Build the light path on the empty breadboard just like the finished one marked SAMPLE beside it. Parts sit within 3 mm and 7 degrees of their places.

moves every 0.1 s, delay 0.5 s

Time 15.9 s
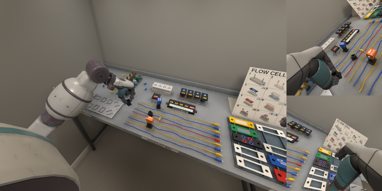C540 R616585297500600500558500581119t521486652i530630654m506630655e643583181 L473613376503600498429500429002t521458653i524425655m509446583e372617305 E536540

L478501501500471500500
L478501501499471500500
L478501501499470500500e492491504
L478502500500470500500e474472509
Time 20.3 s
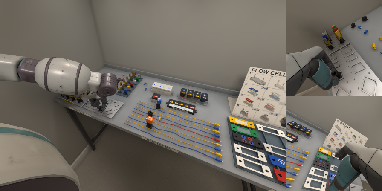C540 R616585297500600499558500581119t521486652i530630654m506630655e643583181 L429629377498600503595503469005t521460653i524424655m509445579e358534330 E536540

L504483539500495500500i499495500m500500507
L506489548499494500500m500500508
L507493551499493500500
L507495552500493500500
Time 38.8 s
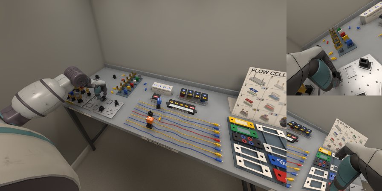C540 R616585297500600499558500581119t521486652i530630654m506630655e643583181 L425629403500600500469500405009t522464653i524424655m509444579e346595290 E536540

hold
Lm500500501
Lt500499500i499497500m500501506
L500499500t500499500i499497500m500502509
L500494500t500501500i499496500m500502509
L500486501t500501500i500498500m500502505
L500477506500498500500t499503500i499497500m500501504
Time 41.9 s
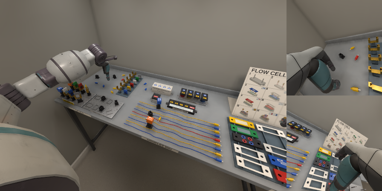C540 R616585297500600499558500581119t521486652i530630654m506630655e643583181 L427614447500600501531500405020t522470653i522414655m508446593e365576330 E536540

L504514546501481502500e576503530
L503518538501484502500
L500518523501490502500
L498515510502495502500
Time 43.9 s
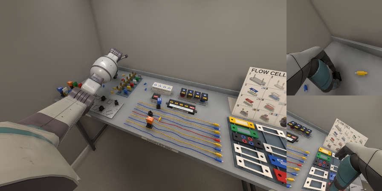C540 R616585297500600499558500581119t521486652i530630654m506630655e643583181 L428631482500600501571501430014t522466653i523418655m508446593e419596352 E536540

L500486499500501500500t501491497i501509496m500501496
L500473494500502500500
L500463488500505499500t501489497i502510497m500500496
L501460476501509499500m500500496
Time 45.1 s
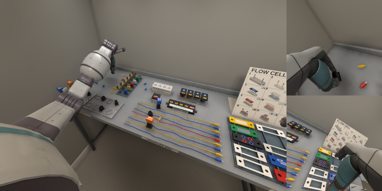C540 R616585297500600499558500581119t521486652i530630654m506630655e643583181 L430611468501600503557502418008t522464653i524424655m509446585e403599344 E536540

L504503446498521497500m500499498
L504505447498521497500
L504508447498521497500
L504514448498521497500
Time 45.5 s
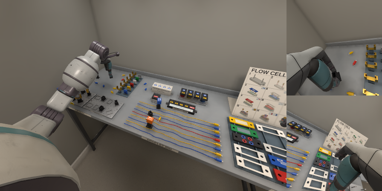C540 R616585297500600500558500581119t521486652i530630654m506630655e643583181 L432609445505600503529502404008t522464653i524424655m509446581e384606329 E536540

L504519451498520497500
L504526459498516497500
L503531469498512498500
L502528483498507499500
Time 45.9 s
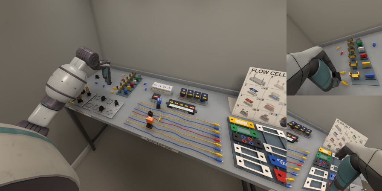C540 R616585297500600500558500581119t521486652i530630654m506630655e643583181 L434610422508600501499501400009t522464653i524424655m509444579e373612312 E536540

L500520494
L500510499
hold
hold
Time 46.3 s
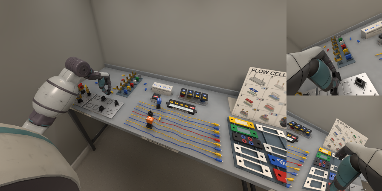C540 R616585297500600500558500581119t521486652i530630654m506630655e643583181 L436617402511599497472501404009t522464653i524424655m509444578e369620296 E536540

L500502500500500499500
L500504500500499498500
L499505500
L499504501
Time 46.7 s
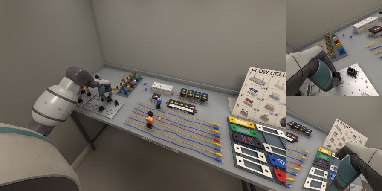C540 R616585297500600499558500581119t521486652i530630654m506630655e643583181 L437626398512599495466499406009t522464653i524424655m509444578e369624289 E536540

L500504500502500502500e503503498
L501503500503500504500
L503503499504500508500
L504503498504500510500
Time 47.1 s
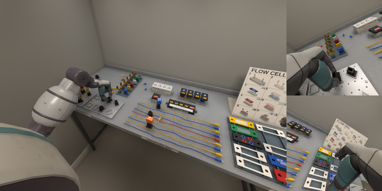C540 R616585297500600499558500581119t521486652i530630654m506630655e643583181 L437627398513599495467500406009t522464653i524424655m509444578e369625288 E536540

L504502498503500507500
hold
hold
L499501500500500500500
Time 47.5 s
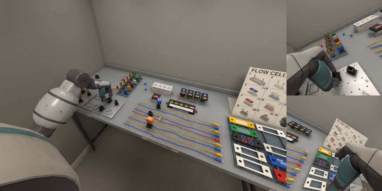C540 R616585297500600499558500581119t521486652i530630654m506630655e643583181 L437629398511599497467501406009t522464653i524424655m509444578e370626287 E536540

Lt500493499i501508498
Lt500498499i500503499
Lt500501500i500499500
L500502500
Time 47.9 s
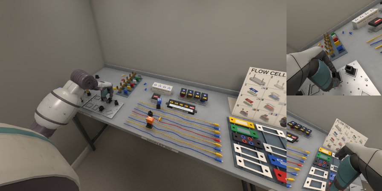C540 R616585297500600499558500581119t521486652i530630654m506630655e643583181 L437629398501600501467502406009t521464653i524424655m509444578e368624288 E536540

Lt500501500i500499500
Lt500501500i500499500
Lt500503500i499497500
Lt500503500i499496500
Lm500500502
Lt501500500i500497499
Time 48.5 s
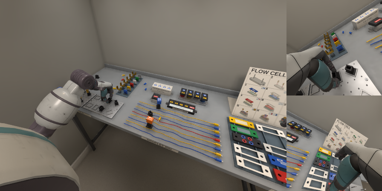C540 R616585297500600499558500581119t521486652i530630654m506630655e643583181 L437629397501600501467502406011t521465653i523423655m509444578e368624288 E536540

L500498500t500499500m500501509
L500493500t500502500i499496500m500501505
L500485501500499500500t500501500i500497500m500501509
L497477507500496500500t500502500i499497500m500500507
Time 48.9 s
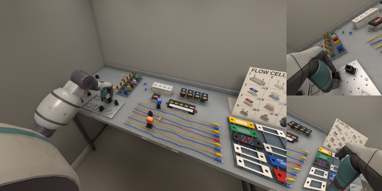C540 R616585297500600499558500581119t521486652i530630654m506630655e643583181 L437630397501600501467502406016t521468653i523419655m509444578e368624288 E536540

L492471515500491501500i500499500
L483474528500483501500
L476482540500476500500m500500502
L473489547500472500500
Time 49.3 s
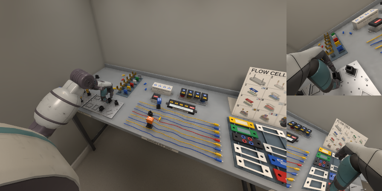C540 R616585297500600499558500581119t521486652i530630654m506630655e643583181 L437628397501600501467502406017t521469653i523416655m509445585e368624288 E536540

L472493549500470501500
L472495549500469501500
L472498549500469501500
L472499549501469501500
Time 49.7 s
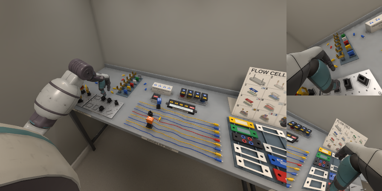C540 R616585297500600499558500581119t521486652i530630654m506630655e643583181 L432617406501600502485502401019t521470653i523414655m509446592e368620297 E536540

L471500549501470501500
L471500549501470501500
L472501549500470502500e528478540
L475503547500471502500e526474538
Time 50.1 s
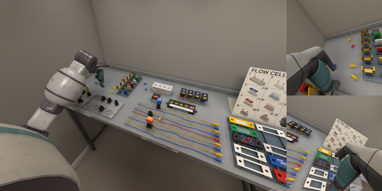C540 R616585297500600499558500581119t521486652i530630654m506630655e643583181 L420614426501600501528500404019t521470653i523414655m509446593e374614311 E536540

L476503544501473501500e529474536
L477504539501476501500
L480504535501478501500
L482506533501480502500
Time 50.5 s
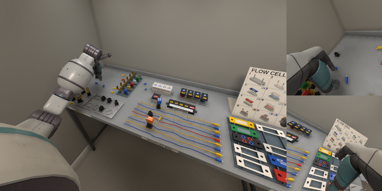C540 R616585297500600499558500581119t521486652i530630654m506630655e643583181 L408614447501600500567500425019t521470653i523414655m509446593e384608327 E536540

L484506530501483502500
L488508524501486501500
L490509520501488501500
L490509519501489502500
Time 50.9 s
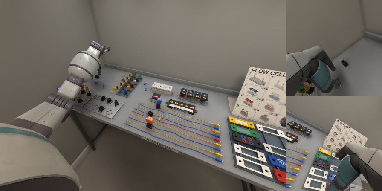C540 R616585297500600499558500581119t521486652i530630654m506630655e643583181 L397615464501600500590499456019t521470653i523414655m509446593e397597343 E536540

L492510516501491502500
L495513510501494501500
L499513505501497501500
L500508502
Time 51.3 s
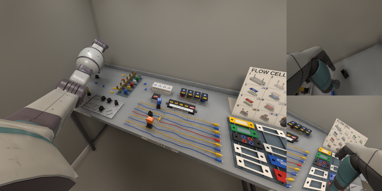C540 R616585297500600499558500581119t521486652i530630654m506630655e643583181 L391618475501600500598499479019t521470653i523414655m509446593e411585355 E536540

hold
hold
hold
hold
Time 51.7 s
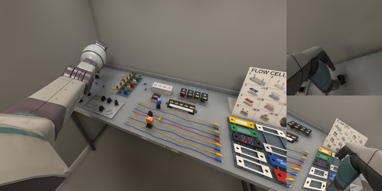C540 R616585297500600499558500581119t521486652i530630654m506630655e643583181 L388623481500600500600500490019t521470653i523414655m509446593e422571362 E536540

L500505500500499500500
L500510500
L501515500
L501517500t500499500i500502500
L501515500t500495500i500506500
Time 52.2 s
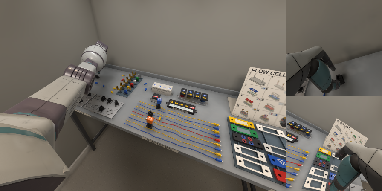C540 R616585297500600499558500581119t521486652i530630654m506630655e643583181 L388624481499600500600501491019t521470653i523414655m509446593e423570363 E536540

L500510500
Lt500496500i501506500
Lt500496500i501506500
Li501506500
